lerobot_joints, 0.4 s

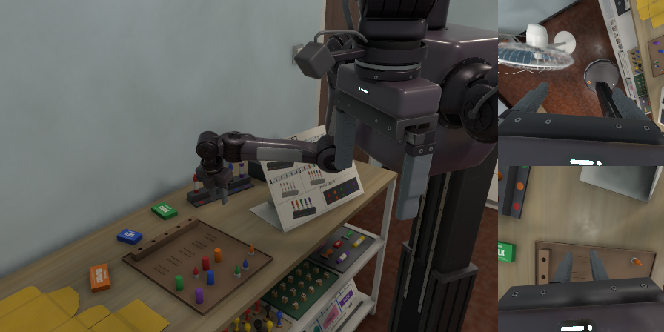R joints -5 9 28 96 -5 -100 118, 358 -464 937, -16 -14 -98, -64 77 0, 29. L joints -2 144 19 105 -84 55 119, 397 345 1416, 0 0 -100, 0 -100 0, 110. Torso joints 922. Base. Camera 670 701 1647, -30 -84 -44, -94 34 -1
{"right_j1.pos": -4.9, "right_j2.pos": 9.0, "right_j3.pos": 27.5, "right_j4.pos": 95.9, "right_j5.pos": -5.5, "right_j6.pos": -100.1, "right_j7.pos": 118.0, "right_grip.pos": 26, "left_j1.pos": -2.0, "left_j2.pos": 144.1, "left_j3.pos": 18.6, "left_j4.pos": 105.0, "left_j5.pos": -83.9, "left_j6.pos": 55.3, "left_j7.pos": 118.7, "left_grip.pos": 100, "t1.pos": 922.3, "forward.pos": 0.0, "left.pos": 0.0, "turn_left.pos": 0.0}

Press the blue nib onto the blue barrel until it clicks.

{"right_j1.pos": -11.3, "right_j2.pos": 6.8, "right_j3.pos": 10.0, "right_j4.pos": 102.2, "right_j5.pos": -2.7, "right_j6.pos": -98.9, "right_j7.pos": 129.8, "right_grip.pos": 26, "left_j1.pos": -2.0, "left_j2.pos": 144.1, "left_j3.pos": 18.6, "left_j4.pos": 105.0, "left_j5.pos": -83.9, "left_j6.pos": 55.3, "left_j7.pos": 118.7, "left_grip.pos": 100, "t1.pos": 922.3, "forward.pos": 0.0, "left.pos": 0.0, "turn_left.pos": 0.0}
